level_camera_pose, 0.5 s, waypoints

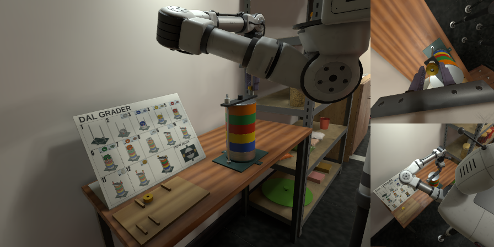R 251 130 820, -1 100 0, 31 0 -95, 36. Base. Camera 407, -3 30 95, 100 9 0
R563533455499600500531500405036 B500500500

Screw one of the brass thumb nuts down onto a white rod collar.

R562533455499600500531501405003
